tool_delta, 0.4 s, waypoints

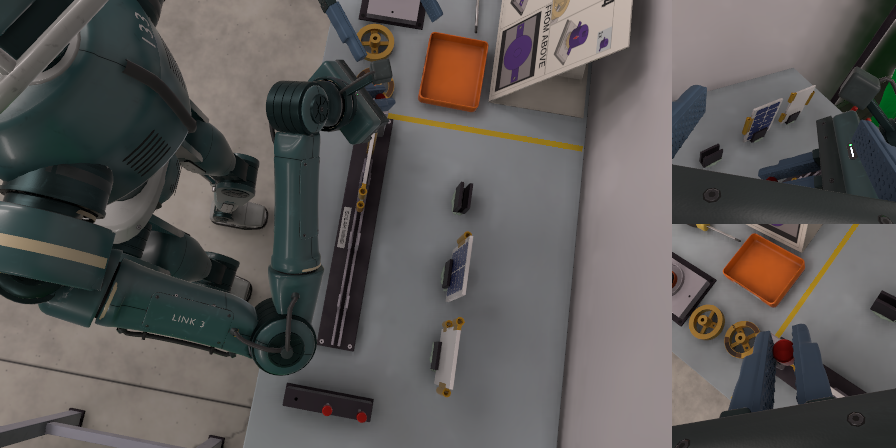R 71 793 370, 56 73 40, 57 2 -82, 14. L 80 660 403, 49 29 -82, -83 -11 -54, 110. Base. Camera 1070, 0 98 22, 100 0 0

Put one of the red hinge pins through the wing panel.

R466501536499500499486 L500500500 B500500500
